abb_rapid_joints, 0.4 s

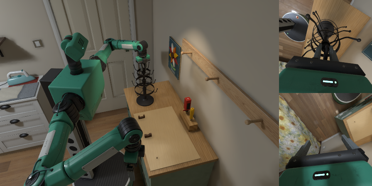R joints 102 78 -77 106 -81 113 -150, 477 -483 474, 0 -1 -100, 0 100 -1, 110. L joints 128 95 -117 126 94 -101 -24, 381 476 353, 0 0 -100, 82 57 0, 25. Torso joints 749. Base. Camera 603 -915 1195, -15 77 -62, 99 15 -6
T_ROB_R: MoveAbsJ [102.0,77.7,-76.9,105.8,-80.7,113.1,-149.9], vmax, fine, tool0;
T_ROB_R: g_MoveTo 110.0;
T_ROB_L: MoveAbsJ [128.4,95.5,-117.1,126.0,93.7,-101.0,-23.8], vmax, fine, tool0;
T_ROB_L: g_MoveTo 25.4;
Set_torso [749.3];
Set_base [0.0,0.0,0.0];

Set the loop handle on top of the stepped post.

T_ROB_R: MoveAbsJ [102.0,77.7,-76.9,105.9,-80.7,113.1,-149.8], vmax, fine, tool0;
T_ROB_L: MoveAbsJ [127.7,95.1,-116.1,126.0,94.5,-101.3,-52.9], vmax, fine, tool0;
T_ROB_L: g_MoveTo 56.4;
